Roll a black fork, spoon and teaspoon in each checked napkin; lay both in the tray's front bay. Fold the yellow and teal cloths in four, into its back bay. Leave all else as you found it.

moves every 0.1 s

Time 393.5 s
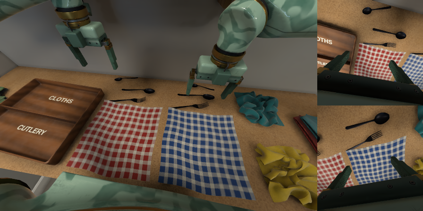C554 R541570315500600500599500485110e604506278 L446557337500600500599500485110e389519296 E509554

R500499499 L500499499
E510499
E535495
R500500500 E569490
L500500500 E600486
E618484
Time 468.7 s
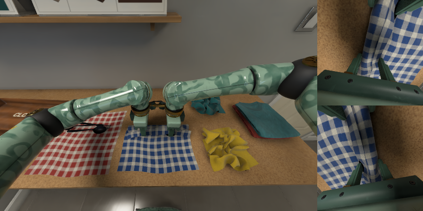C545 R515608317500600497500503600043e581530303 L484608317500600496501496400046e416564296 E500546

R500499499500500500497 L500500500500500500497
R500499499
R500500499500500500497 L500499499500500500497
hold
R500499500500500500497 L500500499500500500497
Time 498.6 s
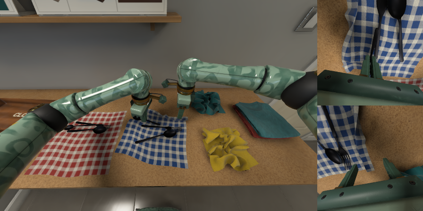C545 R527598337500600500513500599070e589536301 L483603327499600500471500404005e419561298 E500546

L505498485500491500500e499499500
L506499482499491500500
L506499483499491500500
L505500486500492500500
L503503490500494500500
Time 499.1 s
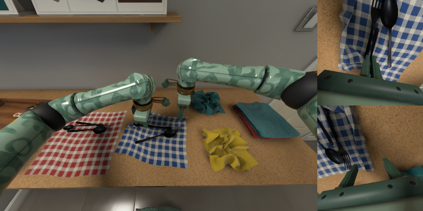C545 R527598337500600500513500599070e589536301 L486603319499600500487500401005e418560298 E500546

L501506493500497500500
L501510496500498500500
L501512497
L500508498
hold
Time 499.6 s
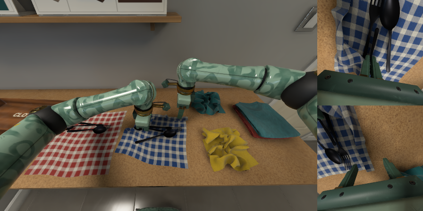C545 R527598337500600500513500599070e589536301 L486607318499600500490500401005e418563297 E500546

hold
hold
R500500499 L500500500500500500510
L500500500500500500507
hold
L500499499
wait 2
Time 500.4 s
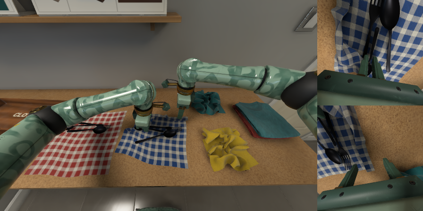C545 R527599337500600500513500599070e589537301 L486607318499600500490500401012e418563297 E500546

L500493500
L501487500500500499511
L501486500
L502489499500499499540
L504493497500498500537
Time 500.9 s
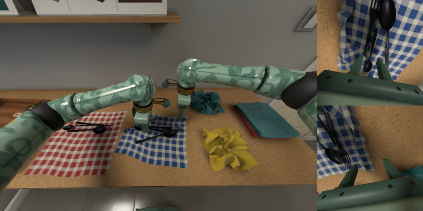C545 R527598337500600500513500599070e589537301 L487602318500600500490500401051e418559298 E500546

L507496495500498500537
L510498493500498500500
L511499493500498500500e509502502
L507499495
hold
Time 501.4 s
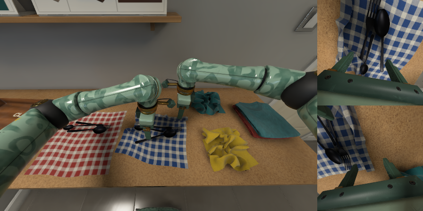C545 R527598337500600500513500599070e589537301 L491601315500600500493500400088e421559299 E500546

hold
hold
L501503499
L502506499500500500497
L502507499
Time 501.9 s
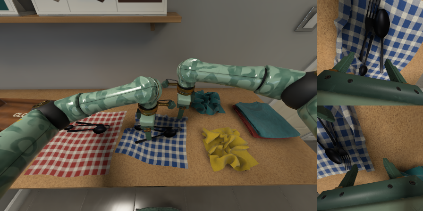C545 R527598337500600500513500599070e589536301 L491603315500600500493500400085e422560299 E500546

L502507499
L502508498
L502508498501500500497
L502508498
L502506498500500500500
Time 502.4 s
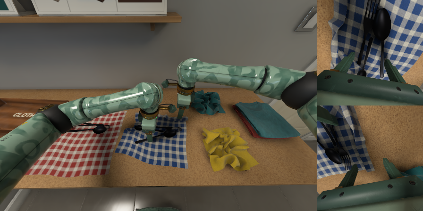C545 R527598337500600500513500599070e589536301 L492607314500600500493501400082e423563298 E500546

L501504499
hold
hold
L500501501501500500495
L500501502
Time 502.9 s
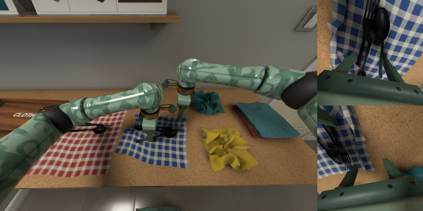C545 R527599337500600500513500599070e589537301 L493608314500600500493500400077e423563298 E500546

L500501503501501500495
L500501504
L499501504501501500495
L499501504
L499501503500500500495
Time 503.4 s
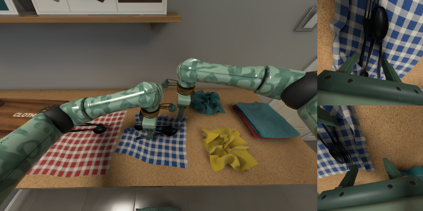C545 R527598337500600500513500599070e589537301 L493608316500600500492500400063e423563299 E500546

L500501503500501500500
L501500503501501500495
L500499503
L500499503500501500495
L500499503
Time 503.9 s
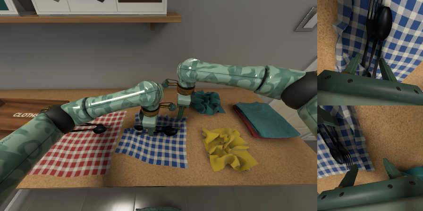C545 R527598337500600500513500599070e589536301 L493608318500600500490500400053e424563298 E500546

L500499502500501500495
L500499501
L500499501500500500495
hold
L500500499500500500495
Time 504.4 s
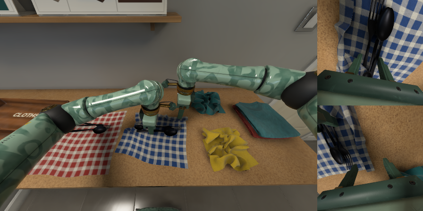C545 R527598337500600500513500599070e589536301 L493608319500600500490500401038e424563299 E500546

L500500499
L500500499500500500495
hold
hold
L500493499501500500506
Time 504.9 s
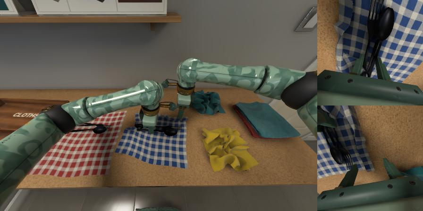C545 R527598337500600500513500599070e589536301 L493608318500600500490500401034e424563299 E500546

L499486500501500500508
L497481503500501500500
L495481507
L492481512500502500500e496491502
L490483515500502500503
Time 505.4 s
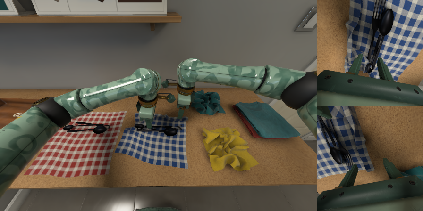C545 R527598337500600500513500599070e589536301 L490599322500600500488500401044e423557300 E500546

L489486517500502500500
L489490518
L490493518500501500500
L491494519500502500500
L491496519
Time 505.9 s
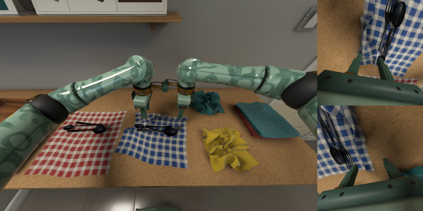C545 R527598337500600500513500599070e589536301 L485594332500600500485500401044e422554301 E500546

L491497519501501500500
L492498518501501500500
L493498516
L496499510500501500500
hold
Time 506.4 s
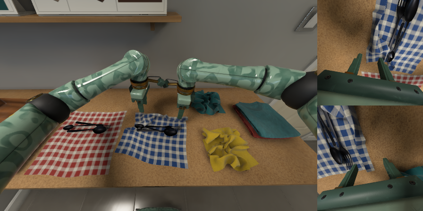C545 R527598337500600500513500599070e589536301 L481594340500600500483500401044e422554301 E500546

hold
hold
hold
R499500499 L498502500
R499502499 L496505501500499500497
R499503499 L495508502
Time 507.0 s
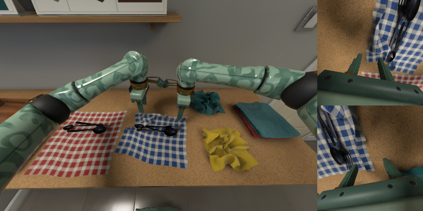C545 R526599337500600500513500599070e589537301 L481595340500600500483500401041e422555301 E500546

R499504499 L495508502500499500500
R499505499500499500500 L496509501500499500500
R499506499500499500497 L496510501501498500497
R500506499 L496511500e499512496
R500507499 L497510500500499500500
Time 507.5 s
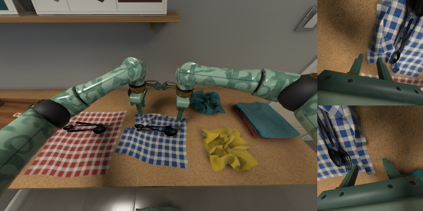C545 R526602337500600500512500599067e589539301 L478600341500600501486501401038e421559299 E500546

R500507499 L499510500
R500508499 L500511500
R500509499 L500510499
R500509499 L499510499
R500508499 L500509499
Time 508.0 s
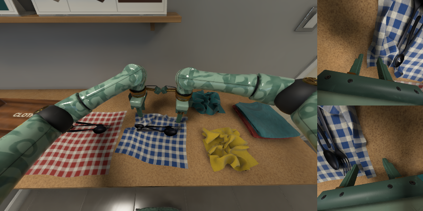C545 R526606337500600500512500599067e588541301 L478605341500600500486500401038e421563298 E500546

R500507500 L500507500
L500504500
R500501499
R500500499
hold
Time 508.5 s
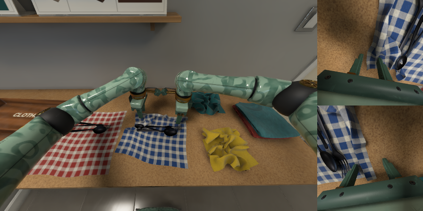C545 R526609337500600500512500599067e588543301 L478608341500600500486500401038e422565297 E500546

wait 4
R500498500
hold
hold
R499500499
hold
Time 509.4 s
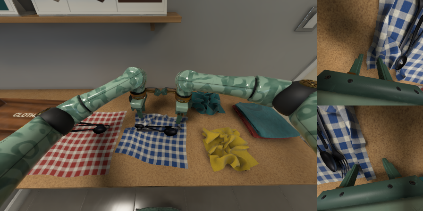C545 R526608337500600500512500599067e588543301 L478608341500600500486500401038e422565297 E500546

R500500499500500500497
R500499500
R500499501500500500496
R500499502
R501500502500500500495
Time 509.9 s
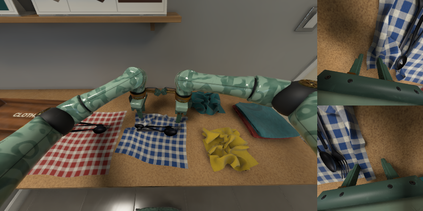C545 R526608337500600500513500599060e588543301 L478608341500600500486500401038e422565297 E500546

R501500502
R500499503500500500495
R500499503
R500500503500500500495
R500500502
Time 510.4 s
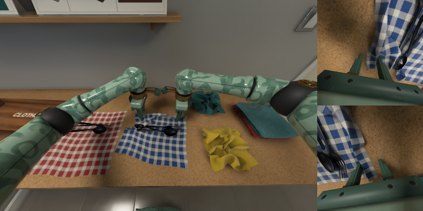C545 R526608339500600500513501599045e587543301 L478608341500600500486500401038e422565297 E500546

R500499502501499500495
R501499503
R501500503500500499495
R501500503
R500499503500500500495
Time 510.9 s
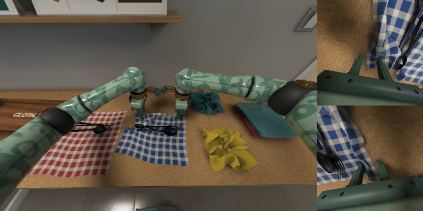C545 R526609341500600500512500599035e586543301 L478608341500600500486500401038e422565297 E500546

R501499503
R501500503500500500495
R501500503
R500500503501500500495
R500500503
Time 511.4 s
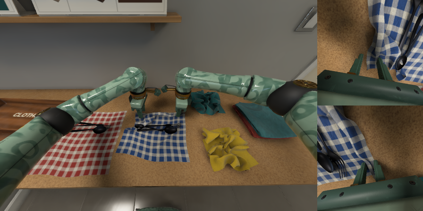C545 R527609342500600500512500599021e586543302 L478608341500600500486500401038e422565297 E500546

R500500503500500500495
hold
R500499502500500500497
hold
hold
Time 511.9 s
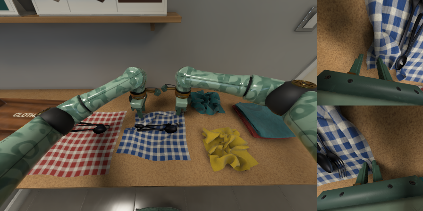C545 R527609344500600499512501599013e585544302 L478608341500600500486500401038e422565297 E500546

R500500500
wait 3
R500496500
R500493500501500500500
R500491501
R501492501
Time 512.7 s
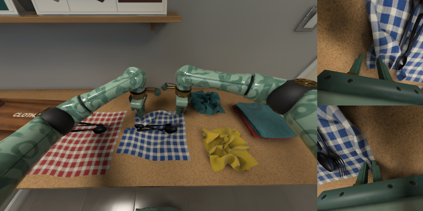C545 R527606344500600500512500599013e585542302 L478608341500600500486500401038e422565297 E500546

R501495500
R500498499
hold
hold
R500499500500500500496
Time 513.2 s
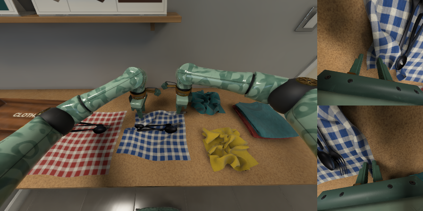C545 R527605344500600500512500599013e586542302 L478608341500600500486500401038e422565297 E500546

hold
R500499499500500500497
hold
R500500499500500500497
R500500500
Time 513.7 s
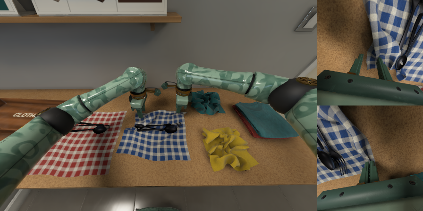C545 R527605344500600500512500599001e586542302 L478608341500600500486500401038e422565297 E500546

hold
R500499499500500500505
R500499499
hold
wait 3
L500500499
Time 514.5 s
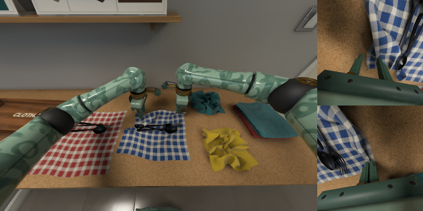C545 R527605344500600500512500599002e586542302 L478608341500600500486500401038e422565297 E500546

L500501499
L500502499
L500502500
L500502500500500500495
L500502499
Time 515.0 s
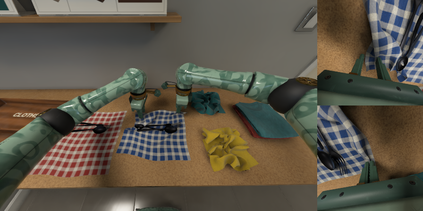C545 R527605344500600500512500599002e586542302 L478609341500600500486500401033e422566297 E500546

L500502499
L500503499
L500502499500500500495
hold
L500502499500500500495
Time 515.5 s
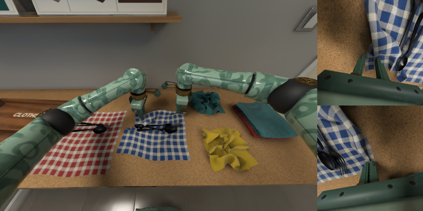C545 R527605344500600500512500599002e585542302 L478609341500600500486500401023e422566297 E500546

hold
L500502499501500500497
hold
L500502500500500500495
hold
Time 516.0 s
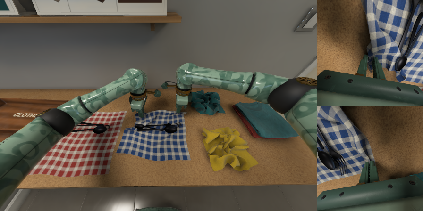C545 R527605344500600500512500599002e586542302 L478609341500600500486500401015e421566297 E500546

L500501500
hold
L500502500501500499495
hold
L500502499
hold
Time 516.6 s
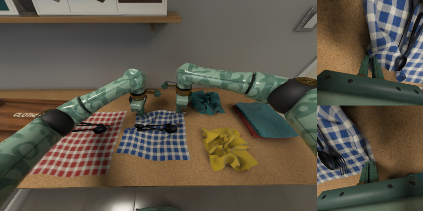C545 R527605344500600500512500599002e586542302 L478609340501600500486500401010e421566297 E500546

R500500500 L500502499500500500497
hold
hold
hold
L500502500500499500497
L500502499
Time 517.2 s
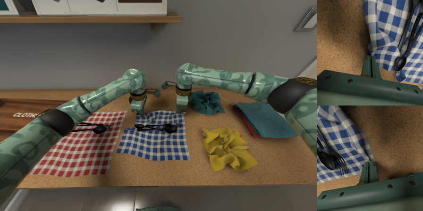C545 R527605344500600500512500599002e585542302 L478609340500600500486500401002e421566297 E500546

hold
hold
hold
L500502499500501500505
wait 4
R500498500 L499499500
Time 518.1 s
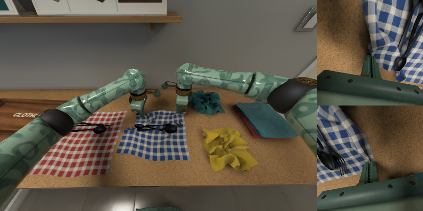C545 R527605344500600500512500599002e585542302 L478609340500600500486500401002e421566297 E500546

R500496501 L499496502
R500494502 L499493504
R500493502 L499491504
R500493501 L499491504
R500494501500501500500 L499491504
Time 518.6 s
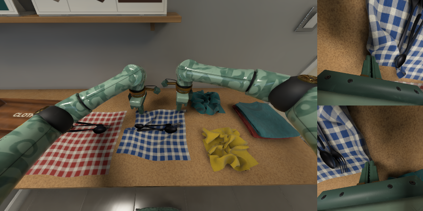C545 R527602345500600500512500599002e585540302 L477606342500600500486500401002e421563298 E500546

R500495501 L499491504
R500495501 L499493503
L499496501500499501500
hold
hold
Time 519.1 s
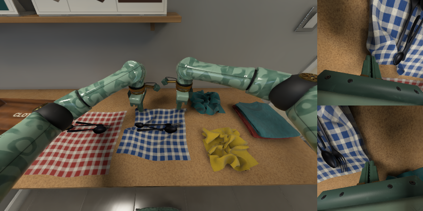C545 R527601346500600500513500599002e585539302 L477604343500600500487500401002e422561299 E500546

hold
R500498500499499500500 L500497500499500500500
R500497500498499500500 L499494501498500500500
R500496500497499500500 L498492501497500500500
R500495499496499500500 L498492501497499500500
R500495500496499500500 L498492502496499500500
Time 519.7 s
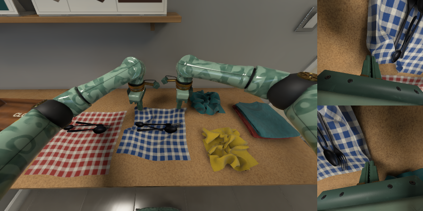C545 R527600346500600497511503599002e583539303 L476601344500600497487497401002e422558300 E500546

R500495500496499500500 L498492502496499500500
R500495500496498500500 L497492502496499500500
R500495500496498500500 L497492503496499500500
R500496501496499500500 L497493504496499500500
R500496501496499500500 L498493504496499500500
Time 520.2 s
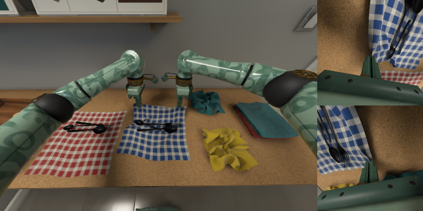C545 R527597346500599488509512599002e580538303 L475597346500599488489488401002e425554301 E500546

R500496501495498500500 L498493504496498500500
R500496501495498500500 L497494504496498500500
R500496502496498500500 L497494504496498500500
R499496502497499500500 L497495505496499500500
R500496502497499500500 L498495505497498501500
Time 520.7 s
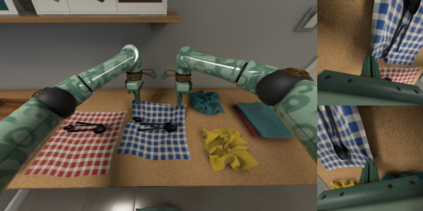C545 R527595347500598481506519598002e576537304 L474595348500598481492481402002e428550303 E500546

R500497502497499500500 L497495506497498501500
R500497503497499500500 L498496506497498501500
R500498503497499500500 L498497505497498500500
R500498503498499500500 L498497505
R500498502498499500500 L497497505499499500500
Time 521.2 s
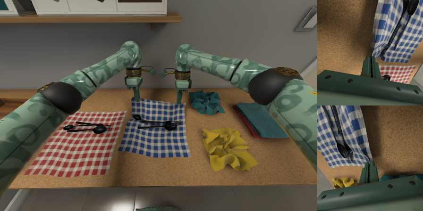C545 R526594349500597475504525597002e571537305 L473593351500597476495476403002e433547304 E500546

L498498503499499501500
hold
hold
L499499500500500500500
hold
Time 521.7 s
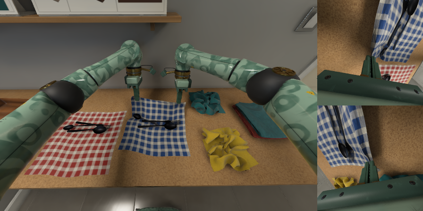C545 R526594349500597474503526597002e570537305 L472593352500597475496475403002e435546304 E500546

hold
R501496497502500499500 L500496496502500500500
R500493493504500499500 L500493492504500500500
R499491491505500500500 L499491490505500500500
R500492491505500500500 L499491489504500500500
